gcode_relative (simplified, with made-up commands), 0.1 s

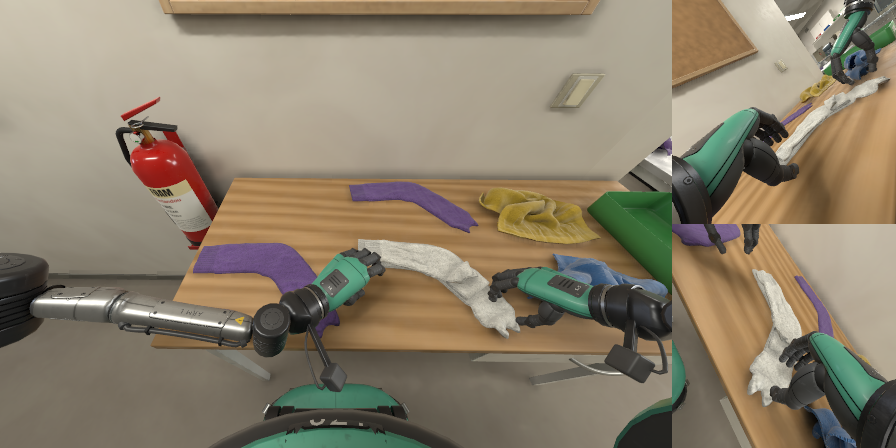R 295 -347 868, 3 1 -100, 86 51 3, 40, tips 15 20 124, 21 75 125, 4 74 125, -13 75 122, -28 77 109. L 343 -69 884, 39 -46 -79, -53 59 -61, 44, tips 15 -17 125, 21 -76 125, 4 -76 125, -13 -76 121, -28 -79 109. Base. Head 0 43. Camera 126 0 1316, 66 0 -75, 0 -100 0

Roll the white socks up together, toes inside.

T1 G91 G1 X-1.0 Y-0.3 Z-4.5 A0.0 B0.0 C0.0 S40.1
T2 G91 G1 X0.0 Y0.0 Z0.0 A0.0 B0.0 C0.0 S43.9
